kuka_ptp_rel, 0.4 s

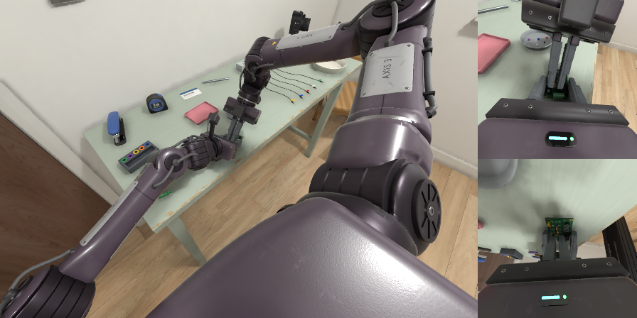R joints -46 115 21 88 -50 55 6, 454 -368 26, -6 61 -79, -95 -27 -14, 6. L joints 55 -12 -75 68 -30 -23 -124, 450 -369 15, 23 -81 -53, -96 -27 0, 44. Torso joints 598. Camera 107 -56 502, 43 -44 -79, -71 -71 0

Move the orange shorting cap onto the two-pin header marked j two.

R: PTP_REL {A1 -0.63, A2 0.13, A3 0.16, A4 -0.24, A5 0.54, A6 0.10, A7 0.13}
R: GRIP(0.1)
L: GRIP(34.1)
